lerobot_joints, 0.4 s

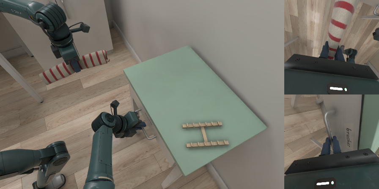R joints 72 12 -104 78 -149 63 0, 588 -23 26, 65 -2 -76, 76 -2 65, 10. L joints 99 54 -97 107 -85 89 -126, 444 241 212, 1 1 -100, 1 -100 -1, 18. Torso joints 264. Base. Camera 462 -280 705, 25 49 -84, 88 -47 -1
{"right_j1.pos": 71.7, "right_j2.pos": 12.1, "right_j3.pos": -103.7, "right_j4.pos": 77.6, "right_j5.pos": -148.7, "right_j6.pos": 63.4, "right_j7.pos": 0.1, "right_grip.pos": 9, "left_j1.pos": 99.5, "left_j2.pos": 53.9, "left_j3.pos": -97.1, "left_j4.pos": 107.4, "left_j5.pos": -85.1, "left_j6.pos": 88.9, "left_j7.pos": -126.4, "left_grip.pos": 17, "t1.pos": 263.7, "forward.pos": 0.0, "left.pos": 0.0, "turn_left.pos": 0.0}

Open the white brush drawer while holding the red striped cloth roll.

{"right_j1.pos": 70.2, "right_j2.pos": 15.3, "right_j3.pos": -105.1, "right_j4.pos": 91.3, "right_j5.pos": -153.6, "right_j6.pos": 72.1, "right_j7.pos": 7.7, "right_grip.pos": 0, "left_j1.pos": 98.0, "left_j2.pos": 54.0, "left_j3.pos": -95.0, "left_j4.pos": 108.4, "left_j5.pos": -88.6, "left_j6.pos": 81.4, "left_j7.pos": -104.2, "left_grip.pos": 0, "t1.pos": 263.7, "forward.pos": 0.0, "left.pos": 0.0, "turn_left.pos": 0.0}
